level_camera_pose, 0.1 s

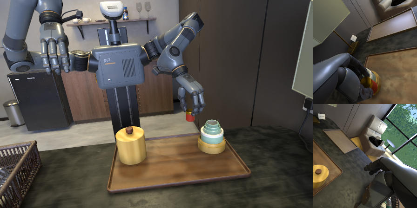R -302 91 604, 0 100 0, 29 0 -96, 96, tips 17 -13 122, 29 106 123, 6 107 125, -18 107 121. L 106 299 648, 0 100 -1, -68 1 74, 26, tips 16 -25 123, 25 -67 125, 6 -67 125, -14 -42 56. Camera 453, -3 38 93, 100 7 0
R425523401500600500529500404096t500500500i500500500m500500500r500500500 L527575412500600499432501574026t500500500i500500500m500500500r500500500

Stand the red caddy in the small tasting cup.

L538571408501600499443501582012t502485496i499510497m500508497
